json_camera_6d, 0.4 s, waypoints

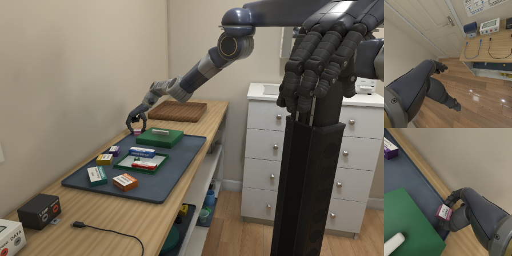R -287 4 1494, 0 94 33, -100 2 -6, 45, tips 15 16 124, 24 76 126, 6 76 125, -10 40 66, -22 39 59. L 167 -45 370, 0 94 34, 88 -16 44, 96, tips 15 12 123, 21 -106 124, 4 -106 125, -13 -107 122, -28 -104 102. Base. Camera 542, 0 -94 -33
{"right": {"position": [-0.287, 0.004, 1.494], "rotation": [0.062, 0.334, -0.940, -0.998, 0.020, -0.059], "gripper": 0.045, "thumb": [0.015, 0.016, 0.124], "index": [0.024, 0.076, 0.126], "middle": [0.006, 0.076, 0.125], "ring": [-0.010, 0.040, 0.066], "little": [-0.022, 0.039, 0.059]}, "left": {"position": [0.167, -0.045, 0.370], "rotation": [-0.468, -0.298, 0.832, 0.884, -0.156, 0.441], "gripper": 0.096, "thumb": [0.015, 0.012, 0.123], "index": [0.021, -0.106, 0.124], "middle": [0.004, -0.106, 0.125], "ring": [-0.013, -0.107, 0.122], "little": [-0.028, -0.104, 0.102]}, "base": [0.000, 0.000, 0.000]}

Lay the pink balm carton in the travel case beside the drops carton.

{"right": {"position": [-0.287, 0.008, 1.495], "rotation": [0.062, 0.336, -0.940, -0.998, 0.018, -0.059], "gripper": 0.031, "thumb": [0.015, 0.022, 0.124], "index": [0.024, 0.067, 0.126], "middle": [0.006, 0.068, 0.125], "ring": [-0.010, 0.040, 0.066], "little": [-0.021, 0.039, 0.059]}, "left": {"position": [0.167, -0.044, 0.370], "rotation": [-0.468, -0.298, 0.832, 0.884, -0.155, 0.441], "gripper": 0.096, "thumb": [0.015, 0.012, 0.123], "index": [0.021, -0.106, 0.124], "middle": [0.004, -0.106, 0.125], "ring": [-0.012, -0.107, 0.122], "little": [-0.028, -0.104, 0.102]}, "base": [0.000, 0.000, 0.000]}
